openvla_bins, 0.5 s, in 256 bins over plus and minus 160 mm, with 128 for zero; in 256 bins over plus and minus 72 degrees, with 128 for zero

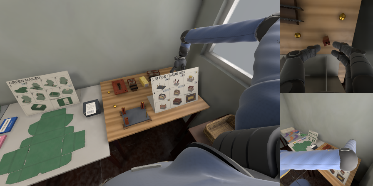R 357 -177 1029, 1 67 74, 97 -19 16, 35, tips 0 -30 176, 15 28 178, -15 28 178. Base. Head -19 48. Camera 1588, 0 -67 -75

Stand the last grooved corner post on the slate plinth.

126 142 145 128 129 129 58 128 128 128 128 128 128 128 128 128 128 128 128 128 128
